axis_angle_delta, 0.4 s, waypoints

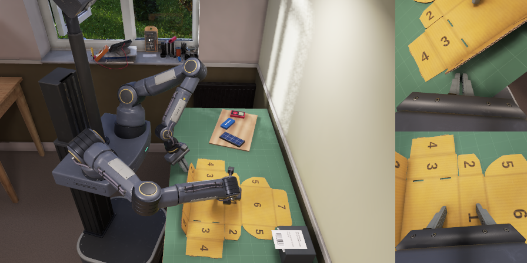R 599 -60 18, -9 50 -86, 98 18 0, 70. L 381 52 23, 46 -1 -89, -45 -87 -23, 6. Base. Camera 688 -942 1078, -19 76 -62, 96 27 2

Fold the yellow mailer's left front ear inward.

right position: -0.2 0.0 -0.9; rotation: 0.12 -0.11 -0.99 0.3; gripper: 7.0
left position: 0.1 -0.2 -0.1; rotation: 0.64 0.10 -0.76 0.2; gripper: 0.8
base: 0.0 0.0 0.0
